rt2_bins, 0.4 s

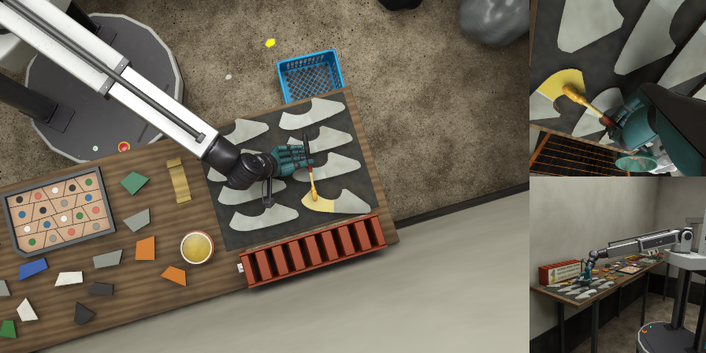R 837 7 850, 76 59 -27, -34 0 -94, 6, tips 14 36 122, 21 57 122, 4 56 123, -13 55 120, -27 53 107. Base. Camera 809 -178 2144, -4 8 -100, 90 44 0

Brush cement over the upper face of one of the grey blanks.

0 156 115 128 128 128 128 255 128 128 128 128 128 128 128 128 128 128 128 128 128 128 128 128 128 128
